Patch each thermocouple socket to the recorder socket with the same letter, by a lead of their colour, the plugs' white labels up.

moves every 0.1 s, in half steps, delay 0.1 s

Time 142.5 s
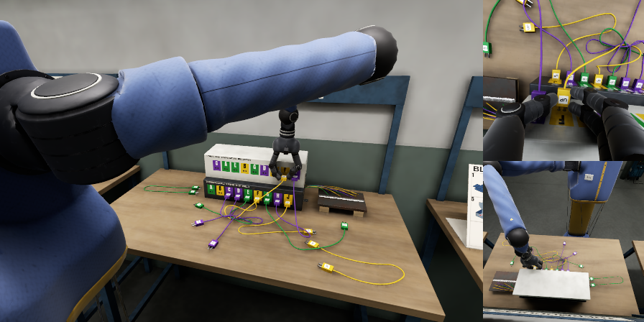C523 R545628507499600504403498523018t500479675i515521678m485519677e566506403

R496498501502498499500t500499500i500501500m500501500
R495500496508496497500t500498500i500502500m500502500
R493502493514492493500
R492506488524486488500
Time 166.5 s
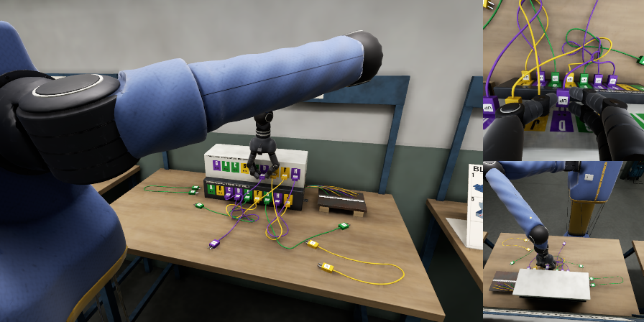C523 R522628511501600508404498529019t500478675i515519677m485519677e563508411

hold
R498496501499500503500
R501498504
R502498506
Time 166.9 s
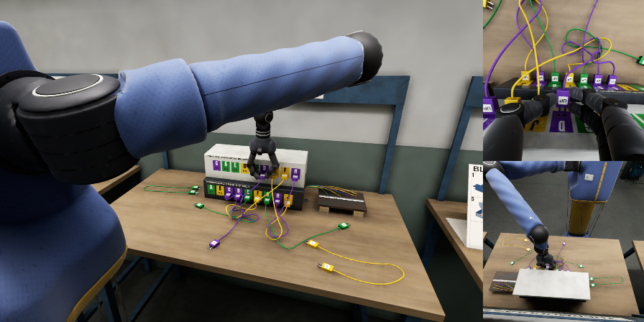C523 R522628511500600508404498529019t500478675i515519677m485519677e563508410

R500498507
R501498509
R502498510
R502498510e494498509
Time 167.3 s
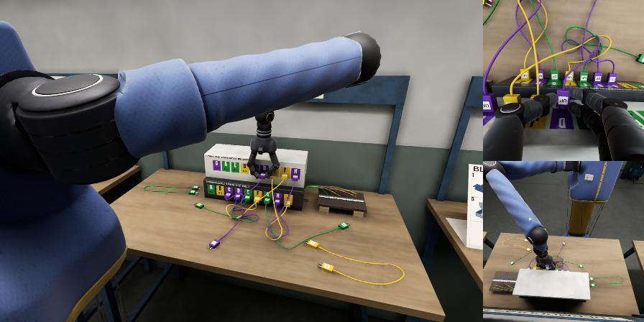C523 R522628513499600507404497529019t500478675i515519677m485519677e562508412

R501498512t500520492i500484494m500484494
R499498506t500507498i500494498m500494498
R498498501502498499500t500499500i500501500m500501500
R496500498508494497500t500498500i500501500m500502500
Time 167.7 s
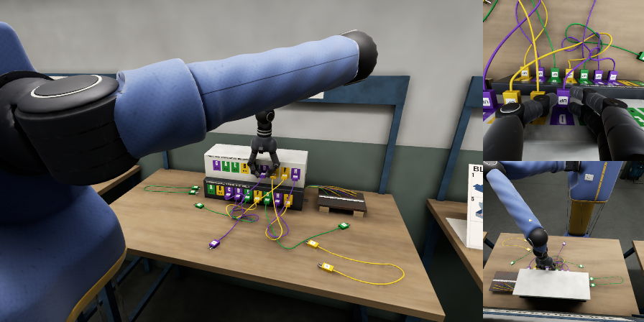C523 R523628514499600507404497530019t500478675i515520678m485520677e561507413

R494502495513488494500
R492504491521482488500
R492508488526476485500
R494510487527474486500
